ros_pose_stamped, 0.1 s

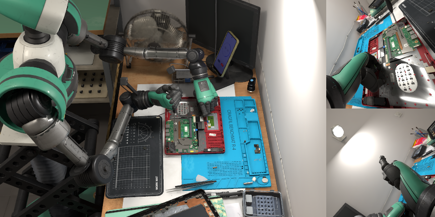R 486 50 217, 86 39 34, 37 -92 14, 0, tips 54 100 77, 23 46 56, 5 45 53, -13 42 46, -29 41 44. L 547 111 9, 1 -1 -100, -26 96 -2, 1, tips 18 -35 107, 18 -58 108, 6 -43 74, -10 -40 66, -22 -39 60. Base. Camera 439 -1183 1246, -2 73 -68, 100 -3 -6
right_pose: {position: {x: 0.4865, y: 0.0501, z: 0.2170}, orientation: {x: -0.551, y: -0.165, z: -0.810, w: 0.114}}
right_gripper: {position: 0.0000}
right_thumb: {thumb_x: 0.0537, thumb_y: 0.0997, thumb_z: 0.0775}
right_index: {index_x: 0.0230, index_y: 0.0463, index_z: 0.0562}
right_middle: {middle_x: 0.0053, middle_y: 0.0445, middle_z: 0.0531}
right_ring: {ring_x: -0.0127, ring_y: 0.0419, ring_z: 0.0463}
right_little: {little_x: -0.0290, little_y: 0.0405, little_z: 0.0435}
left_pose: {position: {x: 0.5473, y: 0.1110, z: 0.0086}, orientation: {x: -0.132, y: 0.991, z: -0.007, w: 0.003}}
left_gripper: {position: 0.0007}
left_thumb: {thumb_x: 0.0177, thumb_y: -0.0352, thumb_z: 0.1065}
left_index: {index_x: 0.0182, index_y: -0.0585, index_z: 0.1079}
left_middle: {middle_x: 0.0063, middle_y: -0.0433, middle_z: 0.0743}
left_ring: {ring_x: -0.0100, ring_y: -0.0400, ring_z: 0.0659}
left_little: {little_x: -0.0216, little_y: -0.0386, little_z: 0.0596}
base: {forward: 0.0000, left: 0.0000, turn_left: 0.000}

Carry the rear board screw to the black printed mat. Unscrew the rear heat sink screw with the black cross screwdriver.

right_pose: {position: {x: 0.4809, y: 0.0570, z: 0.2149}, orientation: {x: -0.529, y: -0.214, z: -0.800, w: 0.187}}
right_thumb: {thumb_x: 0.0546, thumb_y: 0.0996, thumb_z: 0.0773}
right_index: {index_x: 0.0229, index_y: 0.0478, index_z: 0.0551}
right_middle: {middle_x: 0.0052, middle_y: 0.0472, middle_z: 0.0523}
right_ring: {ring_x: -0.0129, ring_y: 0.0439, ring_z: 0.0453}
right_little: {little_x: -0.0297, little_y: 0.0421, little_z: 0.0422}
left_pose: {position: {x: 0.5466, y: 0.1120, z: 0.0023}, orientation: {x: -0.132, y: 0.991, z: -0.002, w: 0.000}}
left_gripper: {position: 0.0016}
left_thumb: {thumb_x: 0.0178, thumb_y: -0.0350, thumb_z: 0.1059}
left_index: {index_x: 0.0173, index_y: -0.0606, index_z: 0.1095}
left_middle: {middle_x: 0.0062, middle_y: -0.0433, middle_z: 0.0744}
left_ring: {ring_x: -0.0100, ring_y: -0.0402, ring_z: 0.0658}
left_little: {little_x: -0.0214, little_y: -0.0386, little_z: 0.0596}
base: {forward: -0.0002, left: 0.0000, turn_left: 0.000}
